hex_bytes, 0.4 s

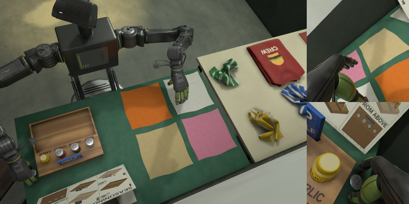R -461 1201 170, -1 100 0, 45 1 -89, 48, tips 15 15 125, 24 78 126, 6 78 126, -10 40 66, -21 39 60. L 219 1010 555, 0 100 0, -38 0 93, 96, tips 15 12 123, 21 -106 124, 4 -106 125, -13 -107 122, -28 -104 102. Base. Camera 1216, 10 89 44, 99 -11 0

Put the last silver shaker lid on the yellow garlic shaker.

800800800800800800CFF8048947F080077480080077F7F2800800800800800800800800800800800800000800800800800800800800800800800800800800800800800800800
